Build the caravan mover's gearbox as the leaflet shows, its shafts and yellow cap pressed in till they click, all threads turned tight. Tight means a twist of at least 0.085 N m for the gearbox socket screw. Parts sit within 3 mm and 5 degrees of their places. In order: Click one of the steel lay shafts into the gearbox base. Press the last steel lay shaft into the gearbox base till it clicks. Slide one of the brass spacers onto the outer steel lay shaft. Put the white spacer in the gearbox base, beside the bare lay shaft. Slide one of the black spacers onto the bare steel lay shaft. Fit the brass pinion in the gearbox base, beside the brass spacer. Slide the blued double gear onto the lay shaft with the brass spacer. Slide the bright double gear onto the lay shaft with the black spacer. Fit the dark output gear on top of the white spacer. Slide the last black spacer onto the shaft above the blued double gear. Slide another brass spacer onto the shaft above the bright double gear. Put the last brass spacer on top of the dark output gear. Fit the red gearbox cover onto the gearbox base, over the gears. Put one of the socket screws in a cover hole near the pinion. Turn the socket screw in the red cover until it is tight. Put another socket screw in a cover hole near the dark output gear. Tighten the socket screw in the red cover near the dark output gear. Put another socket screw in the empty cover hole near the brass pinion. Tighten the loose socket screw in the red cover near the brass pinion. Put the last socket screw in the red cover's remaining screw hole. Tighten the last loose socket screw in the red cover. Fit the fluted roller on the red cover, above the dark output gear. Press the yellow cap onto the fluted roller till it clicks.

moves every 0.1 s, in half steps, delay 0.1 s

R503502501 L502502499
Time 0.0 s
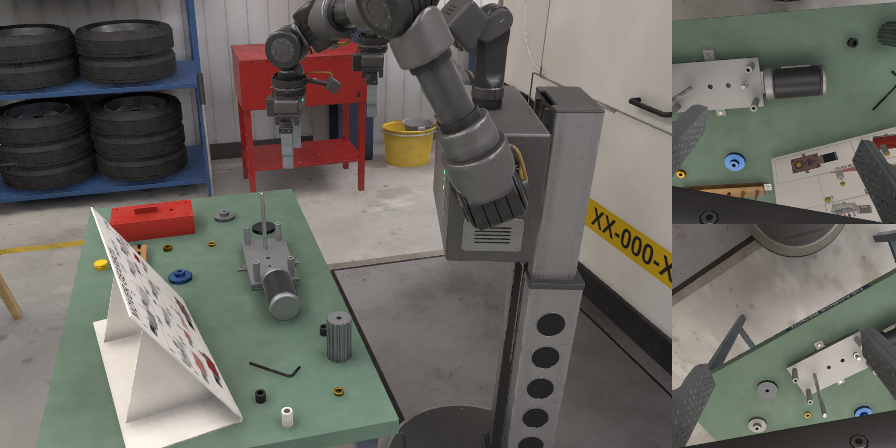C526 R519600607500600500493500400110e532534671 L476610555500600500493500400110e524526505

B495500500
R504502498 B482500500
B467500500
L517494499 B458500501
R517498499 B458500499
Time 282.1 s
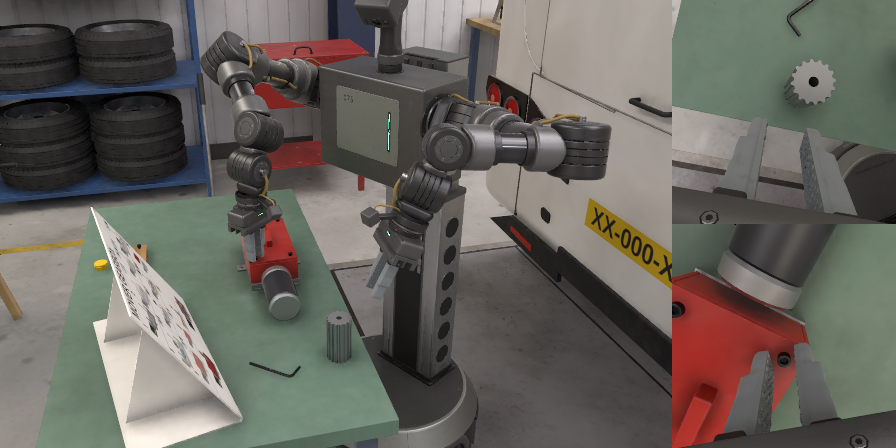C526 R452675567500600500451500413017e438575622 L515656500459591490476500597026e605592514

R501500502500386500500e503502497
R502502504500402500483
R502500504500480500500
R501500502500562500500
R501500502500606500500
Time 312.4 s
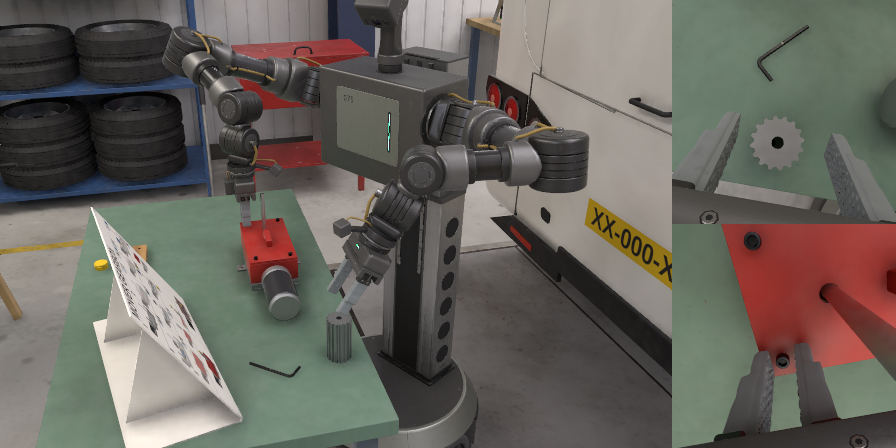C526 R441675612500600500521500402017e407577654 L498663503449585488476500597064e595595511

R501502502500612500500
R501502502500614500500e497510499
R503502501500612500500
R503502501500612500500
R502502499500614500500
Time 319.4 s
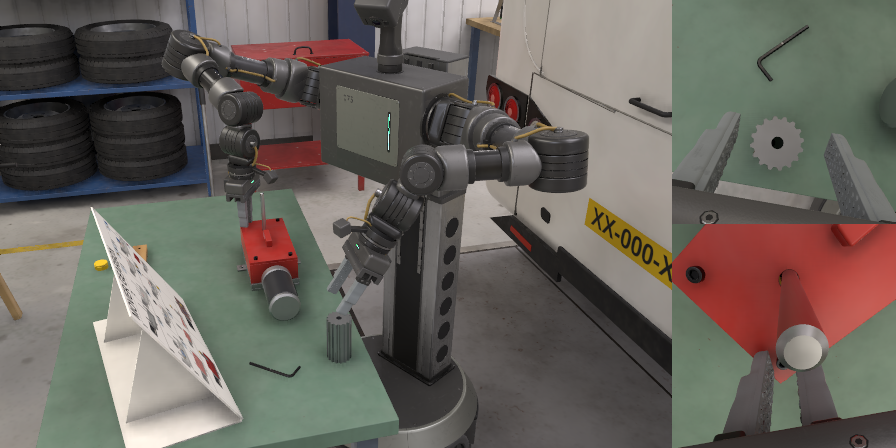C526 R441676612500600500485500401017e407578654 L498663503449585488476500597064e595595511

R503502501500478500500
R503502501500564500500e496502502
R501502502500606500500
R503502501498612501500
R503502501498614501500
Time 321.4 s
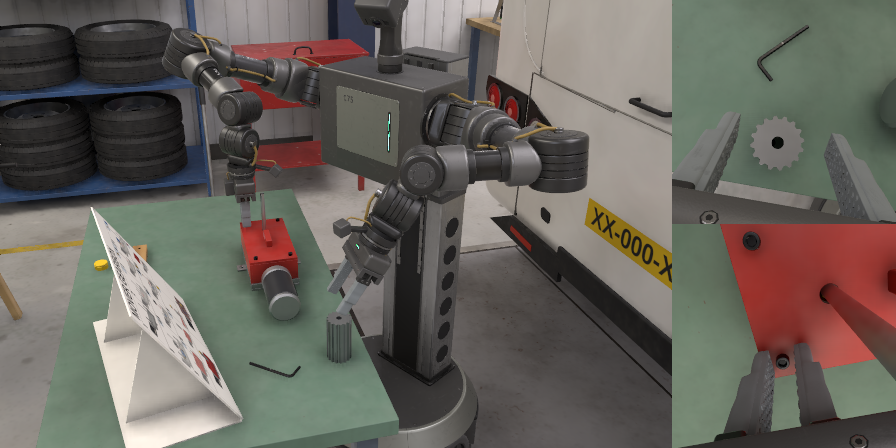C526 R441676612501600500525500403017e407577654 L498663503449585488476500597064e595595511

R501500502500508500483
R501500502500546500500
R501502502500588500500
R503502501500610500500e500508496
R503502501500614500500
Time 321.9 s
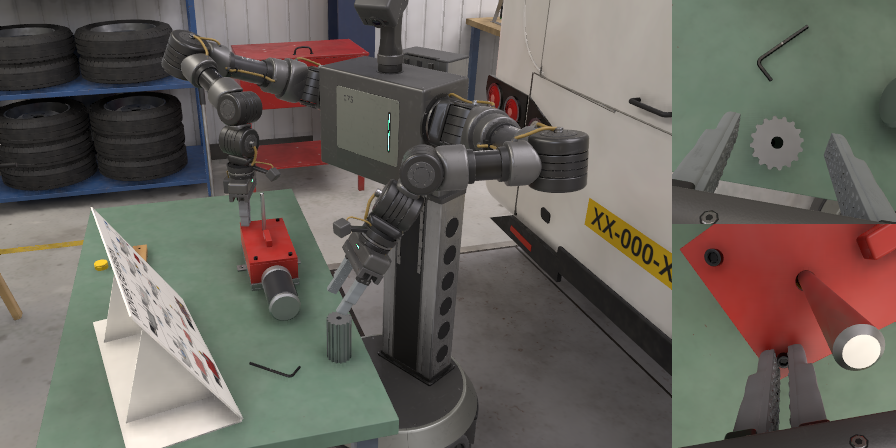C526 R441676612500600500482500402008e406578655 L498663503449585488477500597064e595595511

R503502501500612500500
R503502501500614500500
R502502499500614500500e500508496
R502502499500598500510
R502502499500520500509
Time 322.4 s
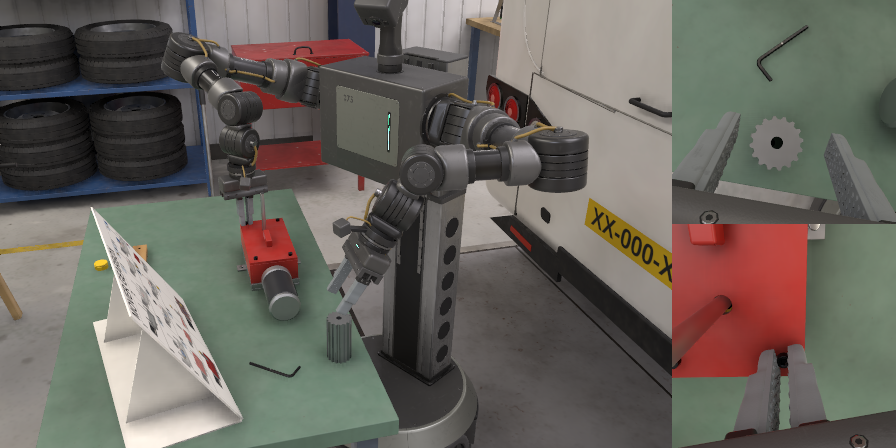C526 R441676612500600500406500465008e406580655 L498663503449585488477500597064e595595511

R502502499500442500500
R501502502500426500500
R502500504500446500500
R502500504500460500500
R501502502500462500500
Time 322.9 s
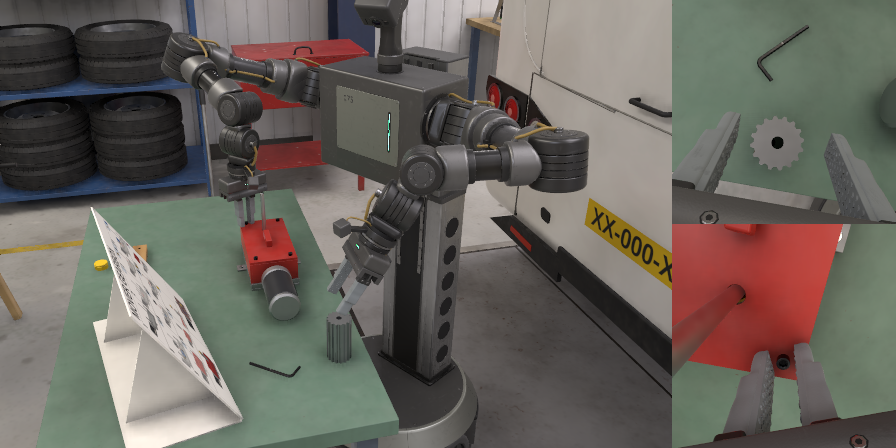C526 R441676612500600500424500435017e406580654 L498663503449585488476500597064e595595511

R503502501498462501500
R503500501498458501500e504494498
R501500502500432500500
R501500502500404500500
R503500501500390500500
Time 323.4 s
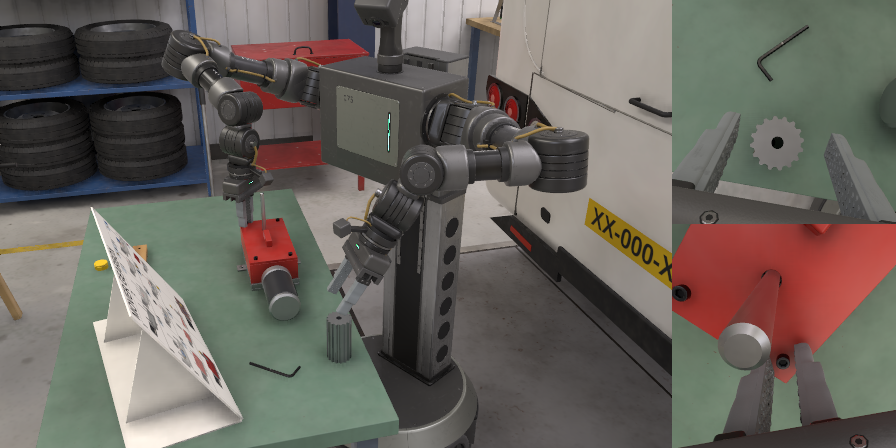C526 R441676612500600500465500406017e406579654 L498663503449585488476500597064e595595511

R501502502500402500483e505494496
R501502502500478500500
R501500502500564500500
R503500501500606500500
R503500501500614500500
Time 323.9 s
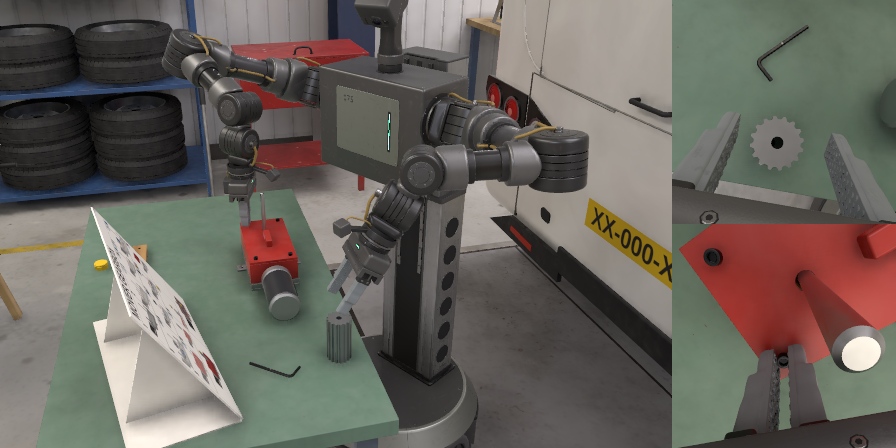C526 R441676612500600500482500402008e407578654 L498663503449585488477500597064e595595511

R503500501500614500500e497508499
R503500501500614500500
R502500499500612500500
R502500499500600500510
R502500499498522501509e505500496
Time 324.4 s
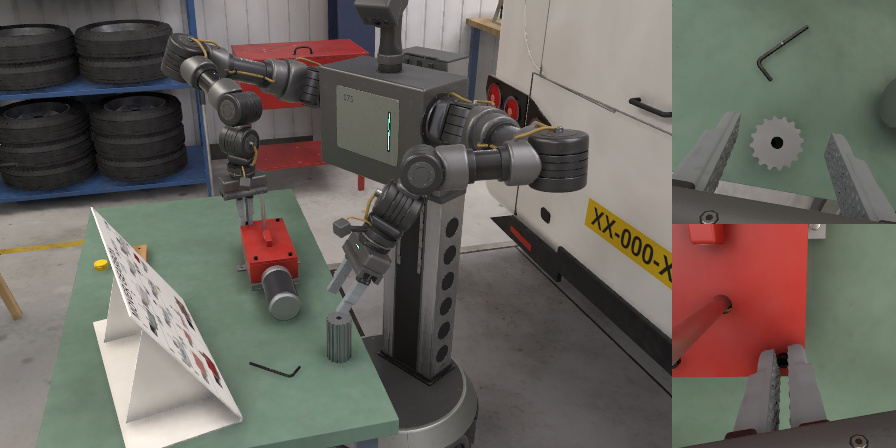C526 R441676612500600500406500465008e405580655 L498663503449585488477500597064e595595511

R502500499498442501500
R502500499500424500500
R501502502500446500500
R502502504500458500500
R502502504500462500500
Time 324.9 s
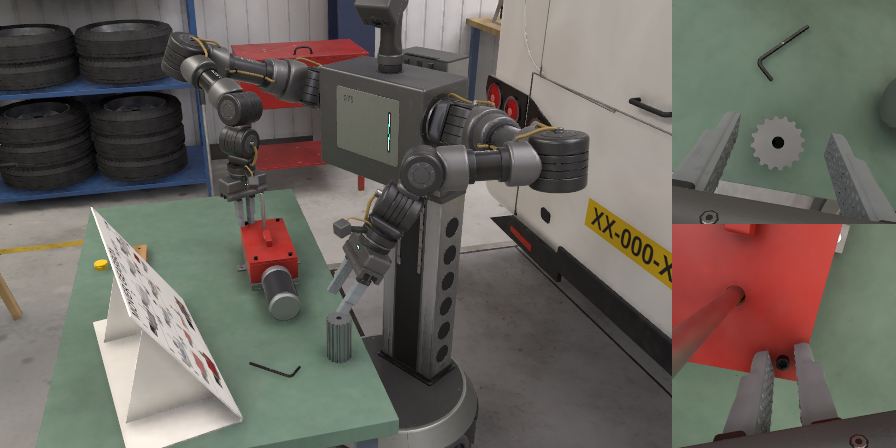C526 R441676612500600500424500435017e406580654 L498663503449585488476500597064e595595511

R503500501500464500500
R503500501500458500500
R501500502500432500500
R501502502500404500500e504492498
R501502502498390501500
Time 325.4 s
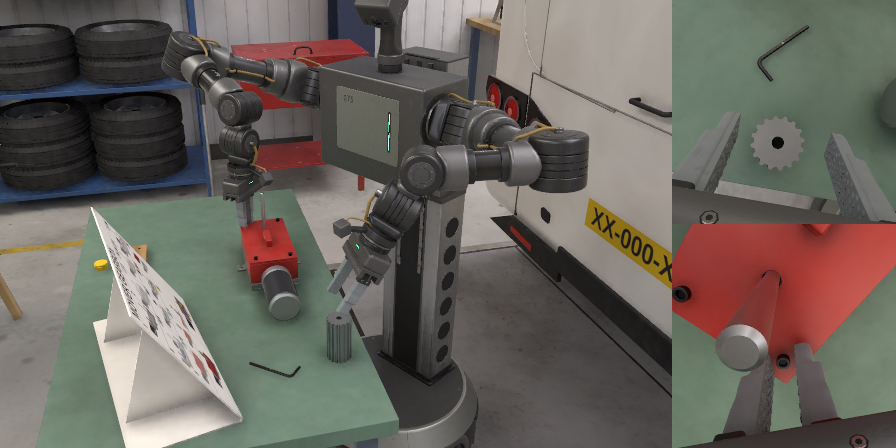C526 R441676612500600500465500406017e406579654 L498663503449585488476500597064e595595511

R503500501498402501482
R503500501500480500500
R501500502500562500500
R501502502500604500500e497508499
R501502502500614500500
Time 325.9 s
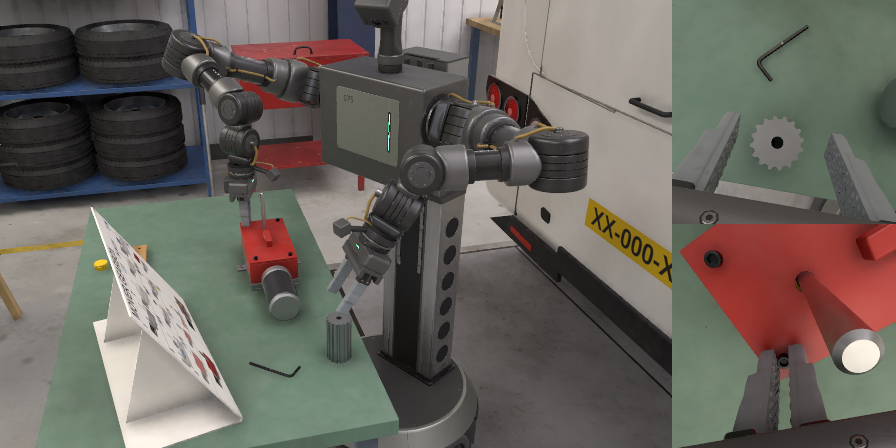C526 R441676612500600500482500402009e406578654 L498663503449585488477500597064e595595511

R501502502500614500500
R501502502500614500500
R501502502500614500500e500508496
R501502502500598500510
R501502502500520500508
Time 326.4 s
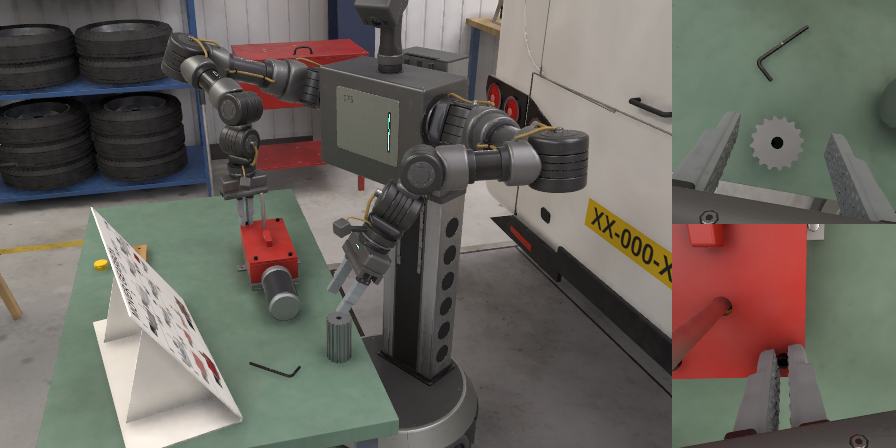C526 R441676612500600500406500466009e406580655 L498663503449585488476500597064e595595511

R501502502500436500500
R503502501500396500500
R503500501500388500500e506492495
R503500501500386500500
R503500501500386500500
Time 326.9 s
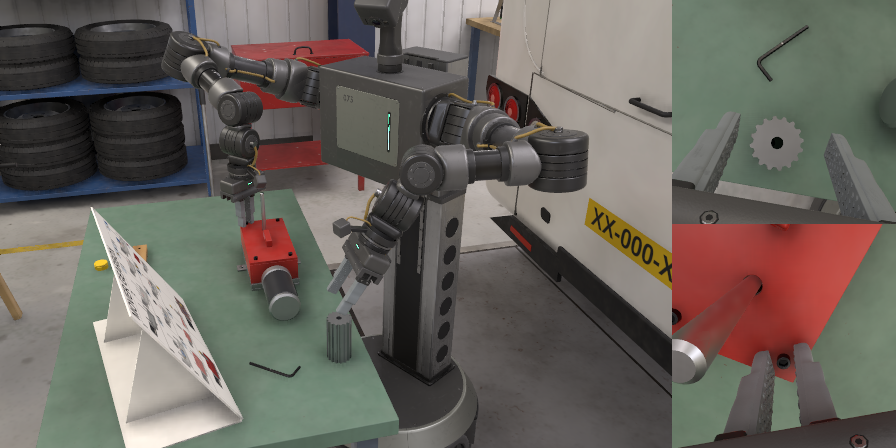C526 R441676612500600500446500416017e406579654 L498663503449585488476500597064e595595511

R501500502500386500500
R501500502500404500483e504494498
R501502502500480500500
R503502501500562500500
R503502501500606500500
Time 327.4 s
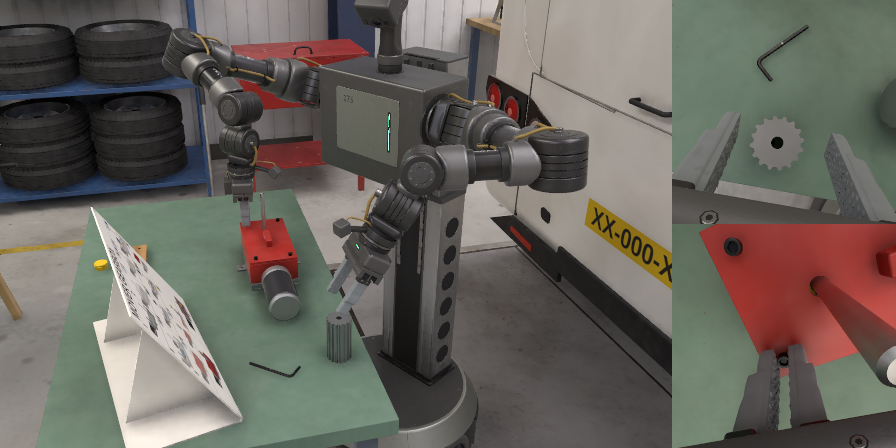C526 R441676612500600500502500400008e407577654 L498663503449585488476500597064e595595511

R503502501500614500500e496508500
R503502501500614500500
R502502499500608500500
R502502499500584500500
R502502499498554501500
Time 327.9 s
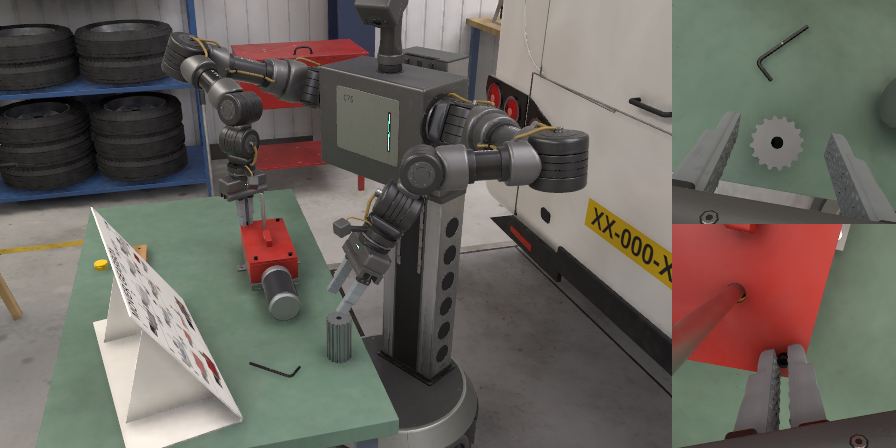C526 R441676612500600500417500444008e406580654 L498663503449585488477500597064e595595511

R502502499498540501500
R502502499500538500500
R502502499500536500500e501500497
R502502499500526500510
R502502499498476501509
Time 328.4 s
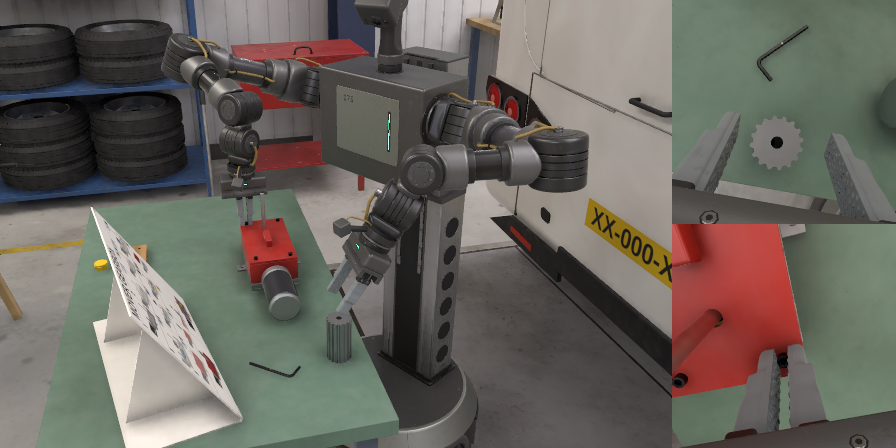C526 R441676612500600500402500478008e405580654 L498663503449585488476500597064e595595511

R502502499498420501500
R501500502500390500500
R502500504500386500500e504494498
R502500504500386500500
R501500502500386500500
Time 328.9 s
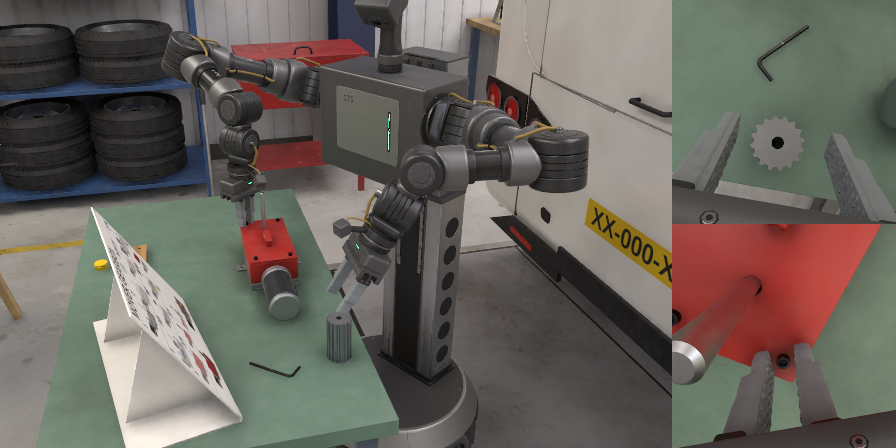C526 R441676612500600500446500416017e406579654 L498663503449585488476500597064e595595511

R501502502500388500500
R503502501500402500483e504494498
R503500501500480500500
R503500501500562500500
R503500501500604500500
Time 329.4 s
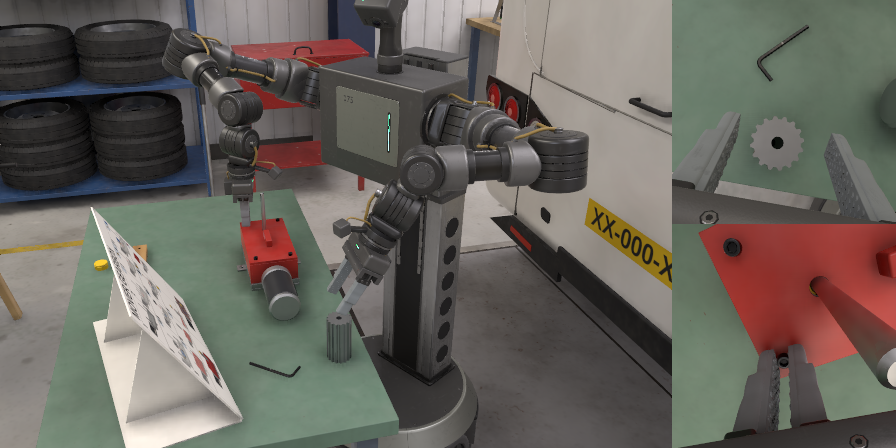C526 R441676612500600500502500400009e407578654 L498663503449585488476500597064e595595511

R503500501500614500500e496508500
R503500501500614500500
R503500501500614500500
R502500499500612500500
R502500499500604500510e499506498
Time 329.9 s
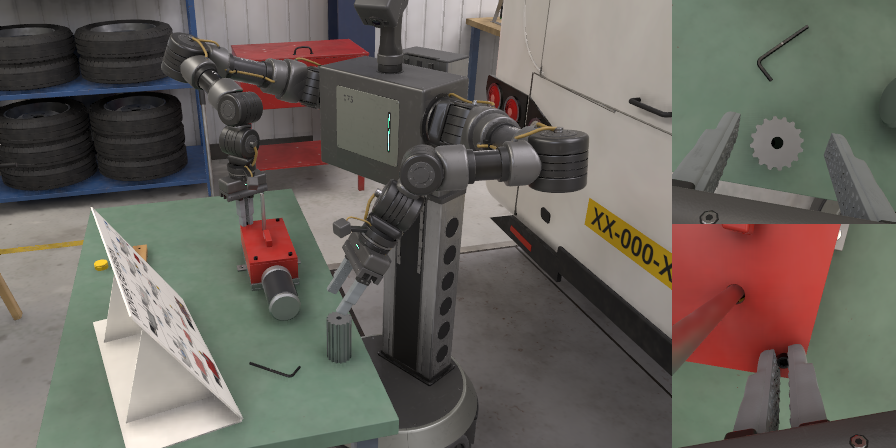C526 R441676612500600500415500447008e406580654 L498663503449585488477500597064e595595511

R502500499500552500508
R501500502500496500500
R502502504500468500500
R502502504500462500500
R501502502500462500500
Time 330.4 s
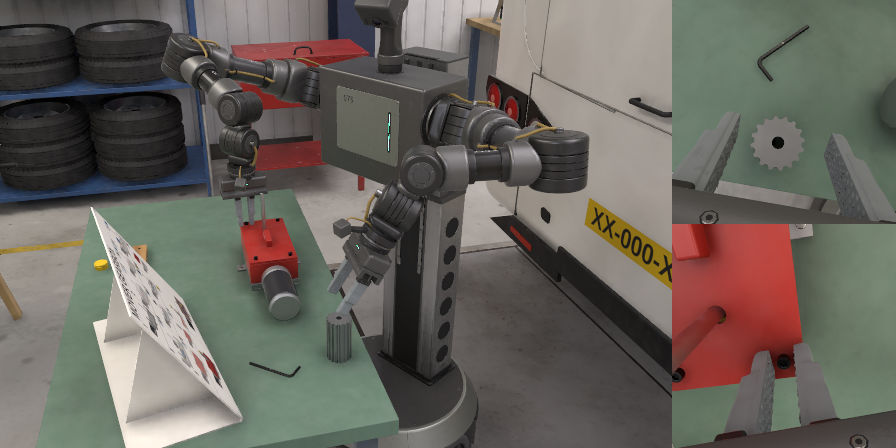C526 R441676612500600500406500465016e406580655 L498663503449585488476500597064e595595511

R501500502498458501500
R503500501498432501500
R503500501500402500500e505496496
R501502502500390500500
R501502502500388500500
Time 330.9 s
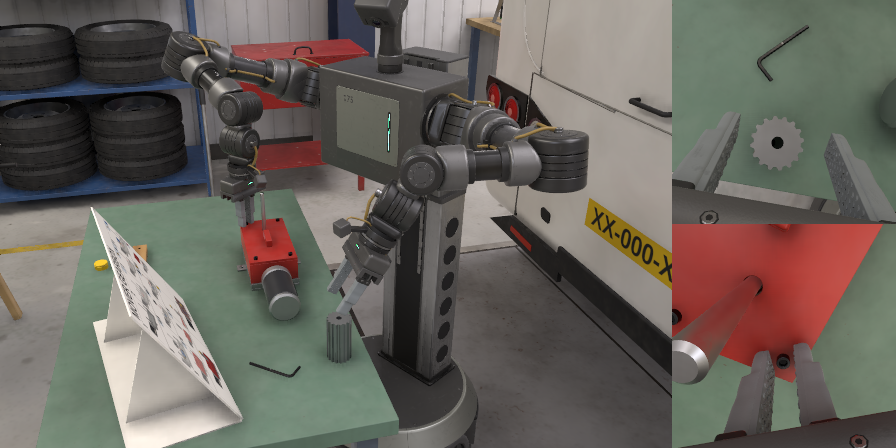C526 R441676612500600500446500416016e406579654 L498663503449585488476500597064e595595511

R501500502500386500500e505492497
R503500501500394500500
R503500501500434500500
R502502504500474500500
R501502502
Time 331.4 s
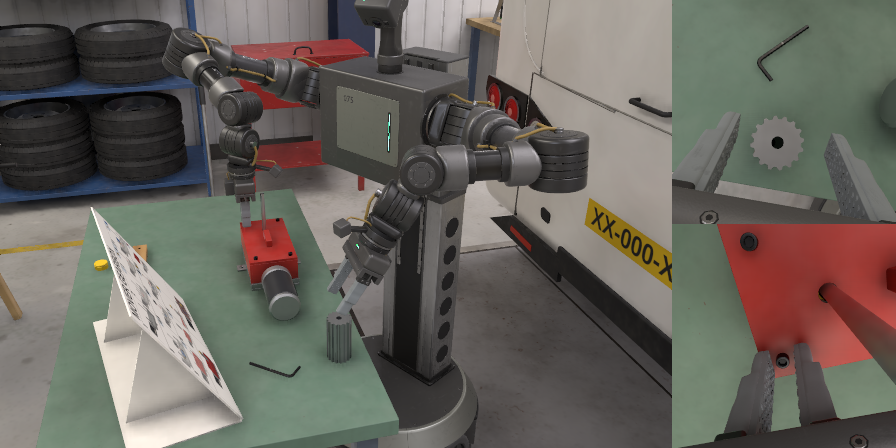C526 R441676612500600500524500403016e407577654 L498663503449585488476500597064e595595511

hold
R503500501500508500483
R503500501500546500500
R501500502500588500500
R503500501500610500500e497508499
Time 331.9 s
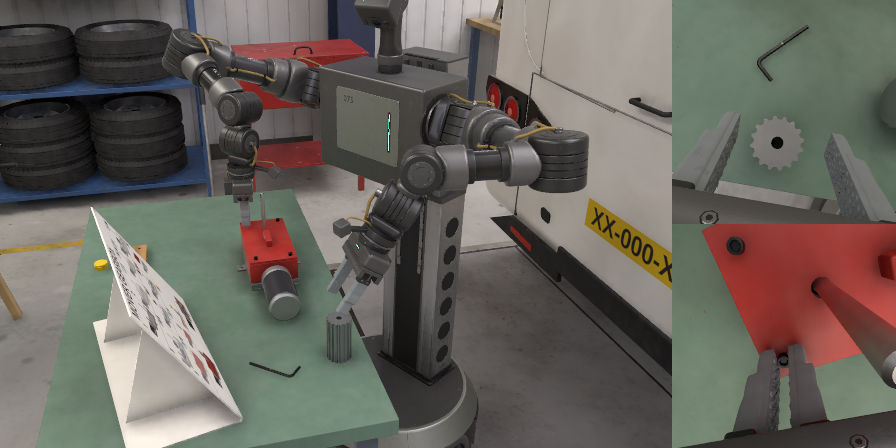C526 R441676612500600500503500400009e407578654 L498663503449585488477500597064e595595511

R503502501500614500500
R503502501500614500500
R503502501500614500500
R502502499500612500500e498508496
R501502502500476500500
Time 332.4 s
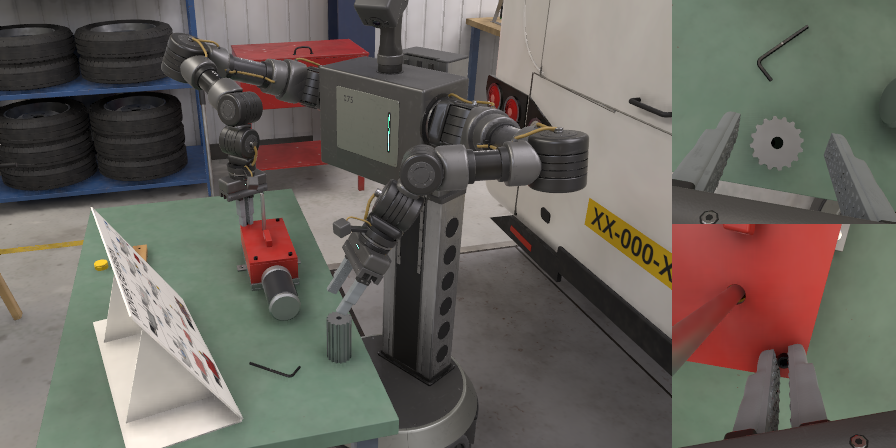C526 R441676612501600500415500447009e406580655 L498663503449585488476500597064e595595511

hold
hold
hold
hold
R501500502500506500500
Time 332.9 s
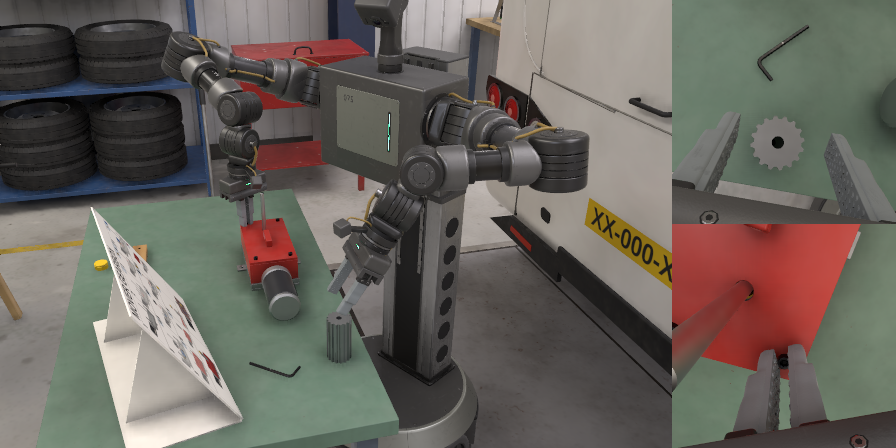C526 R441676612501600500428500430008e406579654 L498663503449585488476500597064e595595511

R501500502500510500500
R501500502500508500500
hold
hold
R501500502500466500510
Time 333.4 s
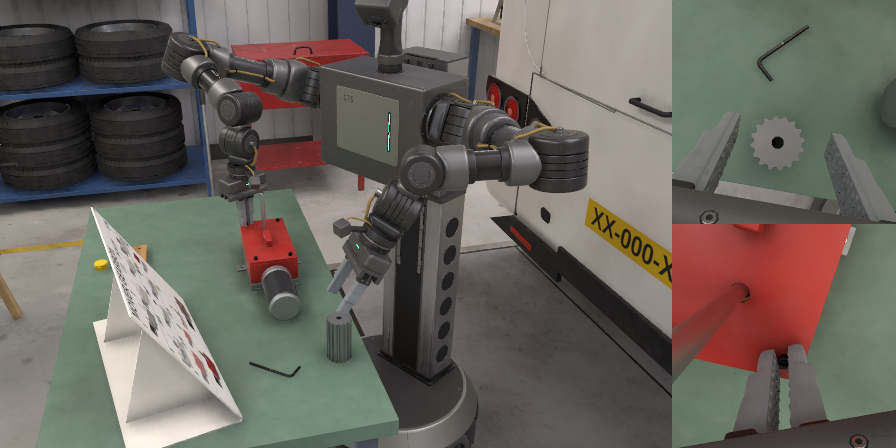C526 R441676612501600500425501434008e406580654 L498663503449585488476500597064e595595511

R499498503498430501508
R499498503498416501500
R502498504500420500500
R503500503500452500500
R503500501500482500500
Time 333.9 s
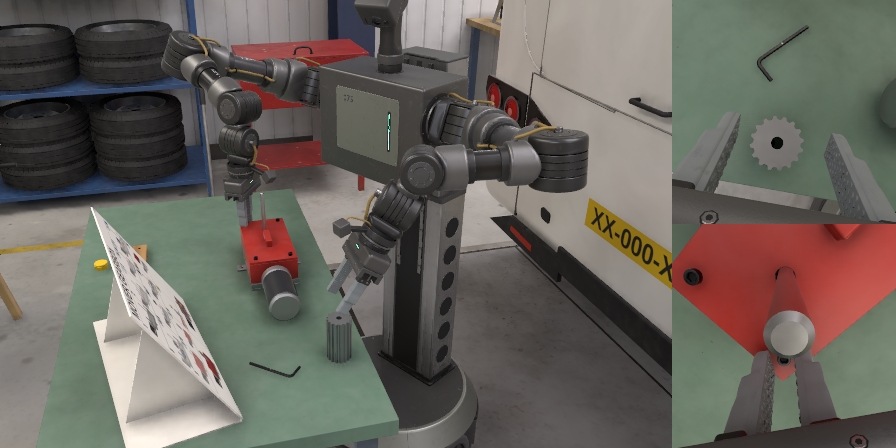C526 R441675612500600500474500403016e406579655 L498663503449585488477500597064e595595511

hold
R501500502500500500483
hold
hold
hold
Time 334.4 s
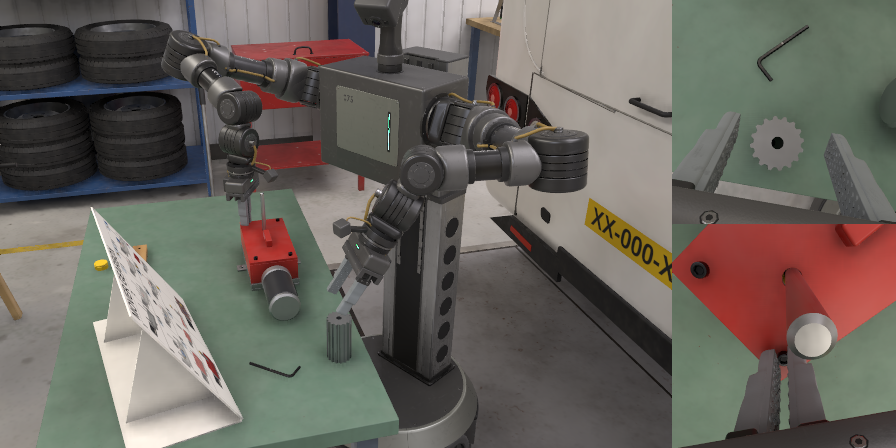C526 R441675612501600500478500403007e406579655 L498663503449585488476500597064e595595511

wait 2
R503500501500514500500
R503500501500526500500
R503500501500532500500
R503500501500532500500
R503500501500532500500
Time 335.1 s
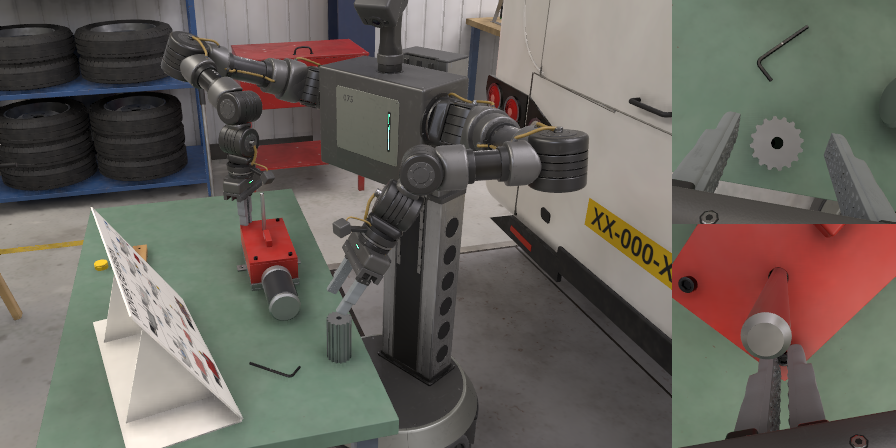C526 R441675612501600500460500408007e406579655 L498663503449585488476500597064e595595511

R503500501500532500500e502500499
R501500502500500500500
hold
hold
hold
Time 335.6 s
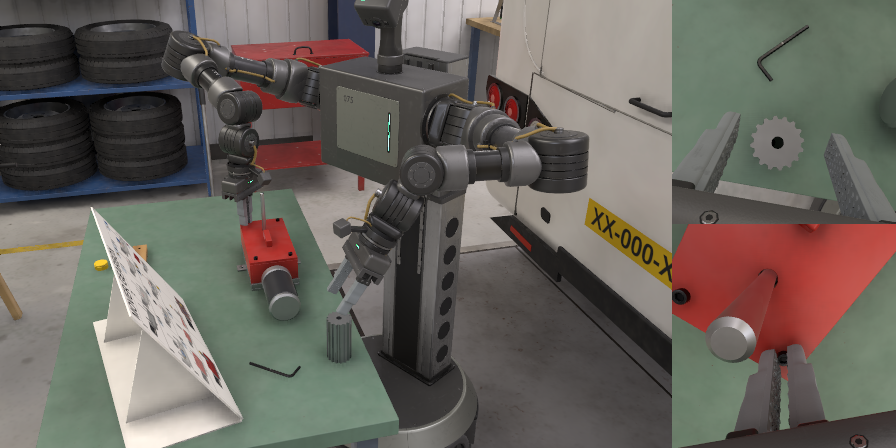C526 R441675612501600500452500412007e406579655 L498663503449585488476500597064e595595511

hold
R503500501500500500510
hold
hold
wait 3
R501502502498500501500
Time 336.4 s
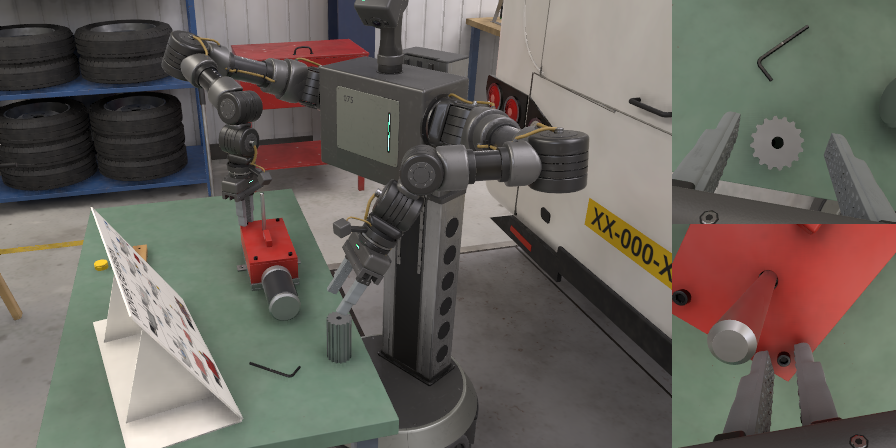C526 R441675612501600500452500412017e406579655 L498663503449585488476500597064e595595511

R501498502 L501502502
R501484502 L503514501
R494472501500502500534 L503528501
R464478493497508495500 L503540503
R431494484492514488500 L503544503
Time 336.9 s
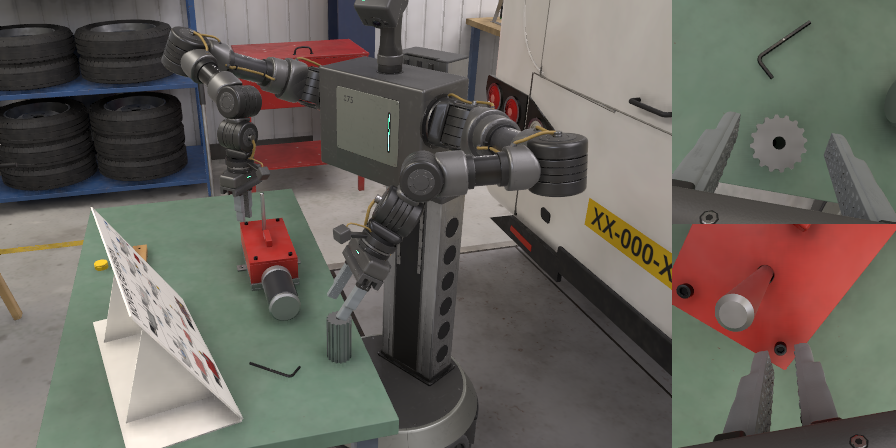C526 R440671611501600499451500413018e406577657 L498667503449585488476500597064e595597511

R407506479491520485500 L501544502
R400510478489522485500 L499540503
R401508476487522486500 L501530502
R402506475487522486500 L503520501500500500460
R401508476488522488500 L503510501500500500460
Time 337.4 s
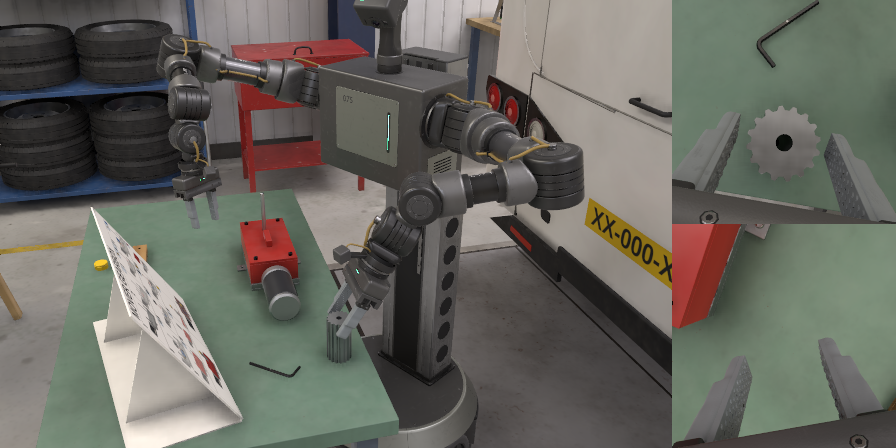C526 R414672605514598488436500423051e398584671 L498676503449585488477500597064e594602510

R401510476488522488500 L501504502500500500460
R399508476486522489500 L501502502500500500460
R399508476484522490500 L503500501500500500460
R401508476484522490500 L503500501500500500490
R400508474484522490500 L501500502500500500490
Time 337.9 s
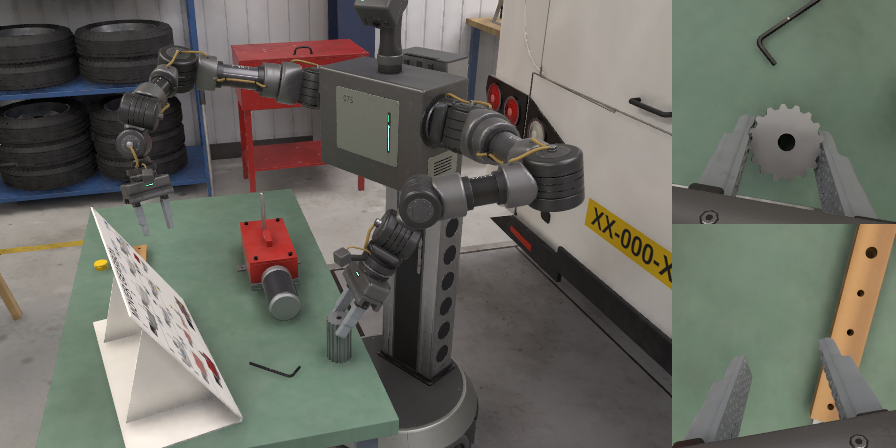C526 R387674598521594473421500438051e394592675 L498677503449585488477500597043e594603510

R398508475482524491500 L501500502500500500490
R398510475483524492500
R403514477483522492500
R414518476484520494500
R444526484489514496500
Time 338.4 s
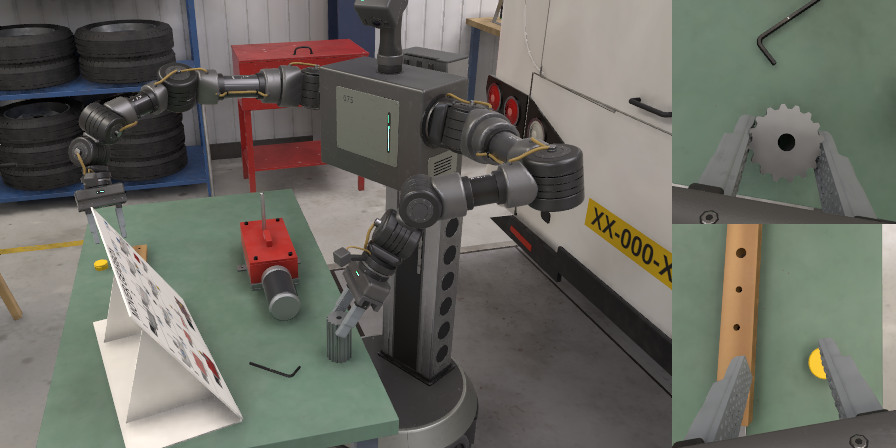C526 R359677591522587456410500455051e396601666 L498677503449585488477500597043e594603510

R476530491496506500500
R497520497498502501500
hold
hold
R506502504
hold
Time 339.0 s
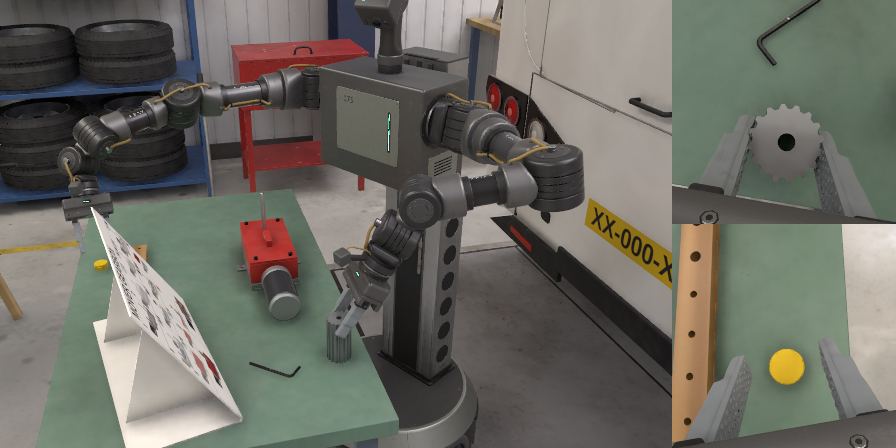C526 R353682589521585452409500460051e399610657 L498677503449585488477500597043e594603510

R507502506
R509500505
R509500505
hold
hold
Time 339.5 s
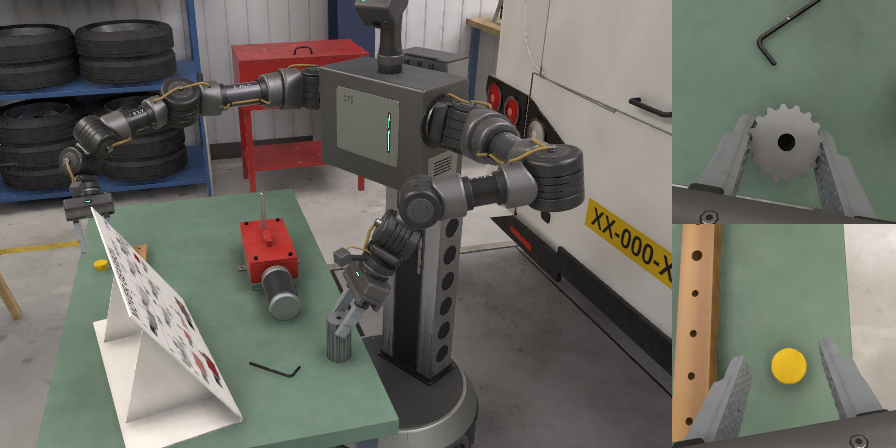C526 R354682589521585452409500460051e398609658 L498677503449585488477500597043e594603510

hold
L502484504
L499464507
L490442527498502501500e485466500
L483430550e476458500
L472436573498504501500e460458499
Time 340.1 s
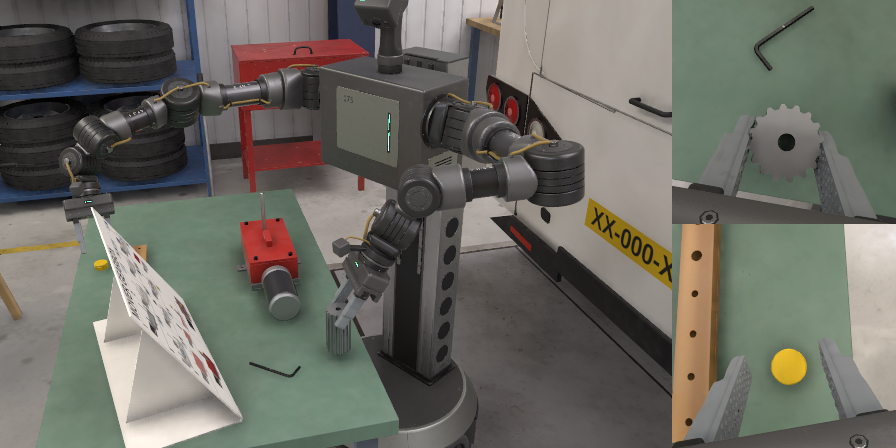C526 R354682589521585452409500460051e398609658 L497671505449585488477500597043e594599510

L463452587500504500500e442460498
L460460595500506500500e428460501
L463462596500506500500e425458504
L463460596500506500500e420454508
L463460596500506500500e415450515
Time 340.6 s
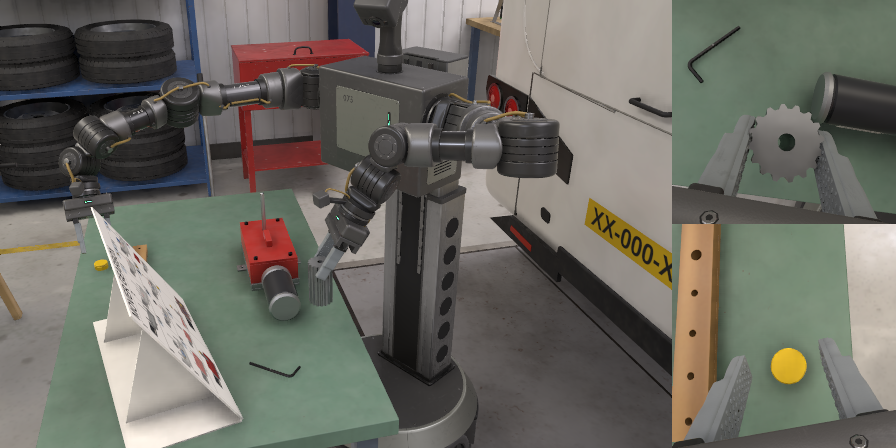C526 R354682589521585452409500460051e398609658 L488658527448585490481500598043e579587511

R504500505 L463462596500506500500e413448522
L460462595501504502500e412448530
L462462595501504502500e411448537
L463460596500506500500e411446546
L463460596500506500500e415448550
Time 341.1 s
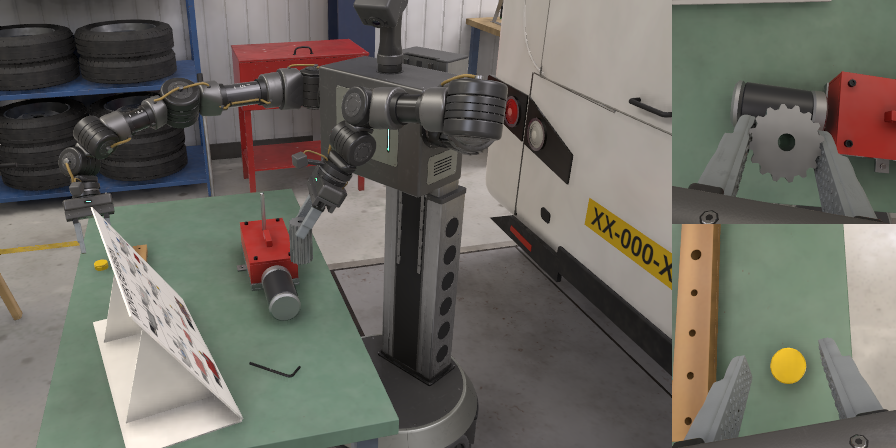C526 R354682589521585452409500460051e398609658 L477648552448585492485500599043e557573517

L463462596500506500500e422452556
L463462596500506500500e427454560
L465462596500506500500e433458564
L466462593501504502500e440460565
L467464586501504502500e447468562
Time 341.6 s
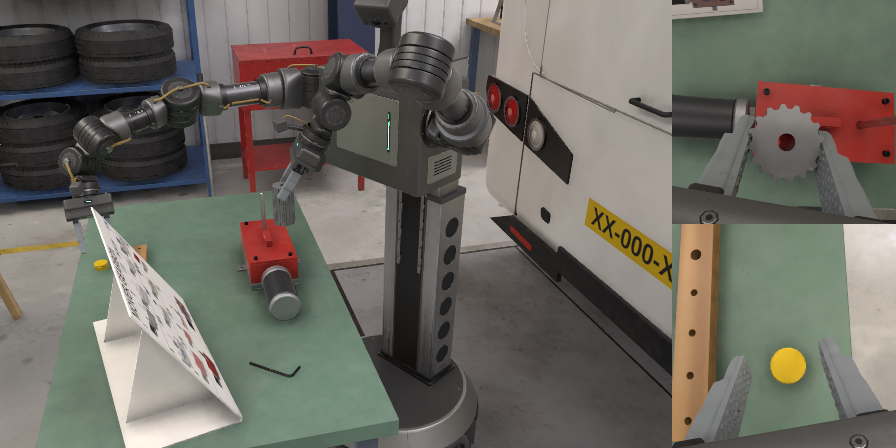C526 R354682589521585452409500460051e398609658 L466638577448585495491500600043e536558534

L476472566501504502500e464480545
L485482544e477488531
L495490522500502500500
hold
hold
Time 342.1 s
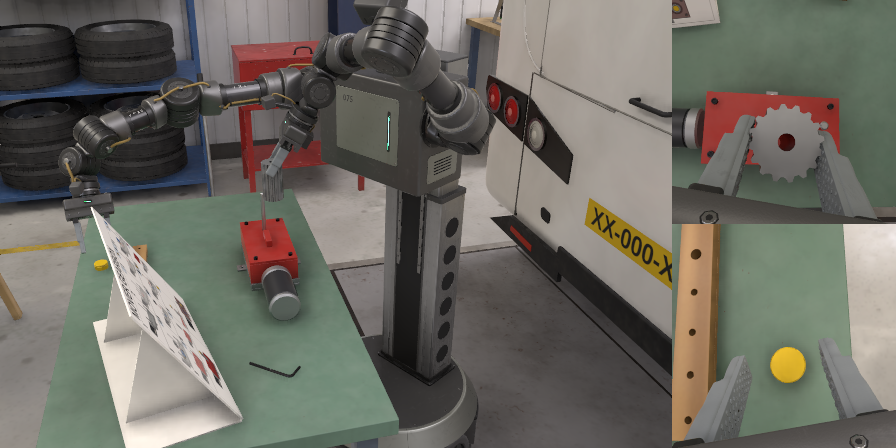C526 R353682590521585452409500460051e398609658 L460631592448585496493500600043e527551546

L503500501
hold
hold
L497500512
L488500526
L479500541
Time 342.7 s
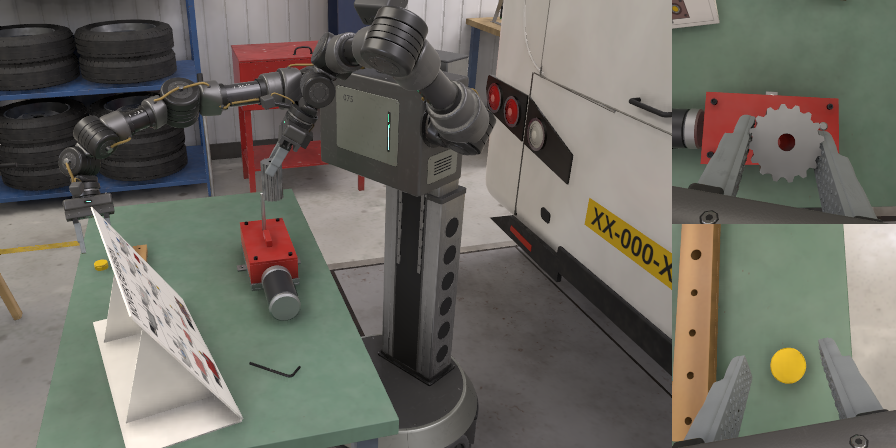C526 R354682589521585452409500460051e398609658 L459631593448585497493500600043e526551547

L473500550
L474502549
L479504541
L489508523
L499514507
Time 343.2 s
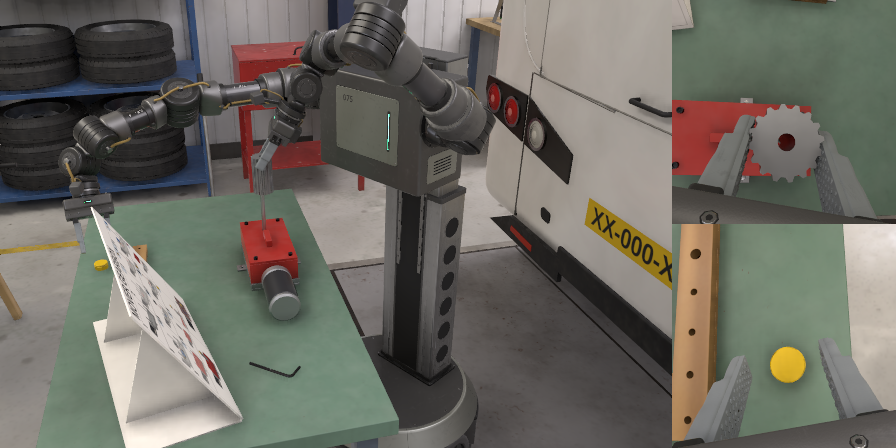C526 R353682590521585452409500460051e398609658 L452632604448585496493500600043e516551557

L503522501
L505530502
L503544503
L503556503e473536495
L503564501e470542496
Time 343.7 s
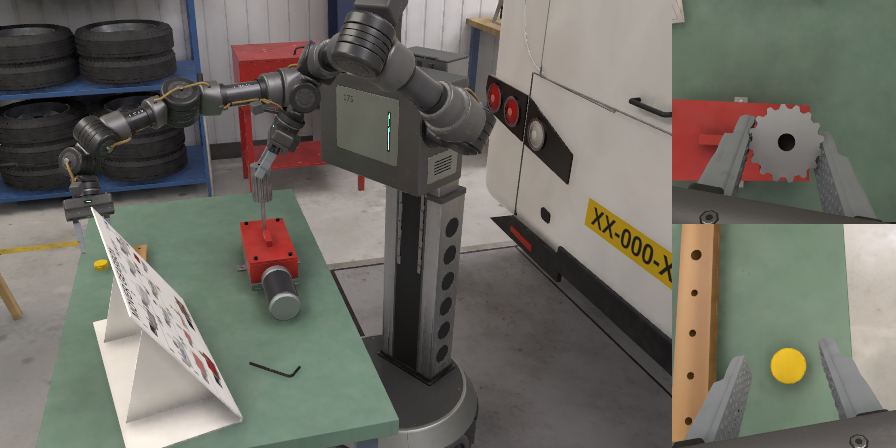C526 R354682589521585452409500460051e398609658 L452640604448585496493500600043e512555557

L503564501e469546495
L505560502e471546496
L505550502e478540495
L503536503e484532494
L503522501e490522493
